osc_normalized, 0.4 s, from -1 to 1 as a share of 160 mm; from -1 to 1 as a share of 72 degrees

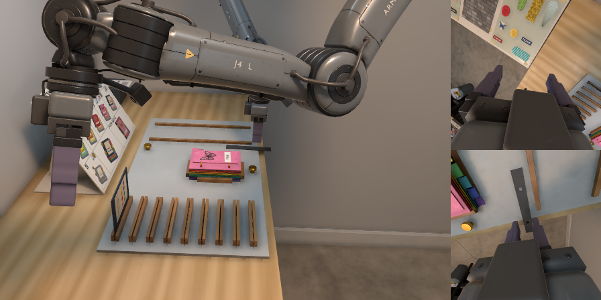R 13 -280 877, 0 0 -100, -50 -86 0, 29. L 635 266 1177, 25 28 -93, -12 -94 -31, 94. Base. Camera 657 779 1496, -39 -78 -48, -90 43 4

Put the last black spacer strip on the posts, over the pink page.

[0.007, -0.007, -0.186, 0.000, 0.000, 0.004, 0.38, 0.000, 0.000, 0.000, 0.000, 0.000, 0.000, -1.00, 0.000, 0.000, 0.000]
